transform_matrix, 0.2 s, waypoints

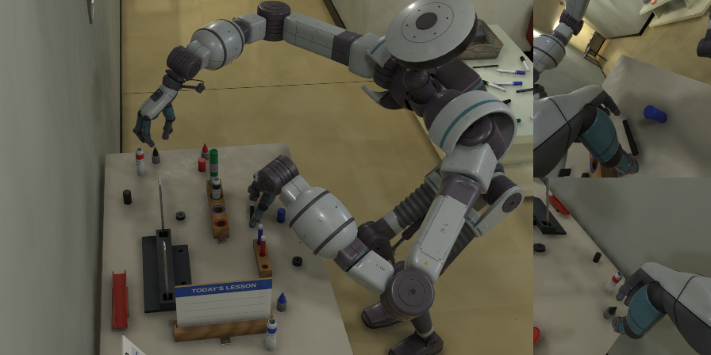R 819 -396 89, 1 0 -100, 99 17 1, 34, tips 22 31 153, 34 85 155, 9 85 154. L 647 -31 33, 32 -14 -94, 39 92 -1, 66, tips 21 1 153, 21 -117 154, 8 -54 92. Base. Camera 1306 1384 1384, -35 -70 -62, -91 41 4
right matrix: -0.170 0.985 0.005 0.819 0.985 0.170 0.001 -0.396 0.000 0.006 -1.000 0.089; gripper: 0.034; thumb: 0.022 0.031 0.153; index: 0.034 0.085 0.155; middle: 0.009 0.085 0.154
left matrix: -0.863 0.391 0.320 0.647 0.365 0.920 -0.142 -0.031 -0.350 -0.006 -0.937 0.033; gripper: 0.066; thumb: 0.021 0.001 0.153; index: 0.021 -0.117 0.154; middle: 0.008 -0.054 0.092
base: 0.000 0.000 0.000

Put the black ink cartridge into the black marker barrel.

left matrix: -0.897 0.316 0.310 0.648 0.291 0.948 -0.125 -0.031 -0.333 -0.022 -0.943 0.039; gripper: 0.059; thumb: 0.021 -0.004 0.153; index: 0.021 -0.109 0.154; middle: 0.008 -0.055 0.093
